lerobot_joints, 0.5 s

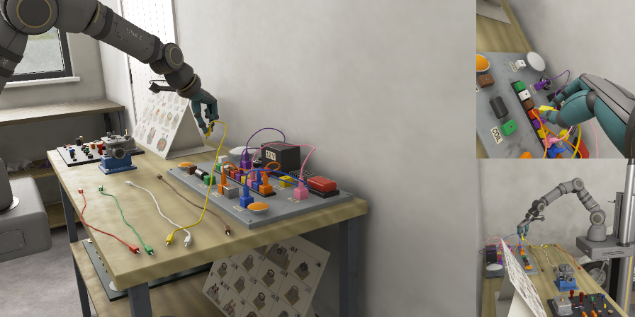R joints 30 32 43 96 -34 23 8, 593 72 162, 7 -5 -100, 94 34 5, 1, tips 14 29 104, 13 47 106, 5 38 54. Torso joints 579. Base. Camera 137 -942 378, 45 85 -26, 87 -48 -6
{"j1.pos": 29.5, "j2.pos": 31.5, "j3.pos": 43.4, "j4.pos": 95.5, "j5.pos": -34.2, "j6.pos": 22.9, "j7.pos": 7.6, "grip.pos": 1, "thumb_x.pos": 13.9, "thumb_y.pos": 28.8, "thumb_z.pos": 104.4, "index_x.pos": 13.4, "index_y.pos": 47.3, "index_z.pos": 105.7, "middle_x.pos": 5.3, "middle_y.pos": 37.5, "middle_z.pos": 54.1, "t1.pos": 579.0, "forward.pos": 0.0, "left.pos": 0.0, "turn_left.pos": 0.0}

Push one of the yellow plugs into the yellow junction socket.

{"j1.pos": 24.9, "j2.pos": 33.2, "j3.pos": 38.3, "j4.pos": 92.2, "j5.pos": -38.9, "j6.pos": 23.4, "j7.pos": 8.6, "grip.pos": 0, "thumb_x.pos": 13.7, "thumb_y.pos": 35.3, "thumb_z.pos": 103.1, "index_x.pos": 14.4, "index_y.pos": 40.8, "index_z.pos": 103.6, "middle_x.pos": 5.3, "middle_y.pos": 37.4, "middle_z.pos": 53.6, "t1.pos": 578.9, "forward.pos": 0.0, "left.pos": 0.0, "turn_left.pos": 0.0}
